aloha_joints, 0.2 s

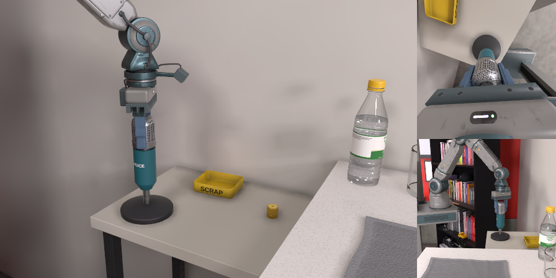R joints 40 28 -9 106 5 47 32, 398 -357 980, 0 0 -100, -99 -13 0, 51. Torso joints 550. Camera -397 -623 1260, 94 14 -32, 15 -99 1
[0.696, 0.493, -0.148, 1.843, 0.094, 0.812, 0.550, 0.46, 0.550]

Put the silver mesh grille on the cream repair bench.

[0.802, 0.484, -0.012, 1.843, 0.006, 0.814, 0.159, 0.41, 0.550]
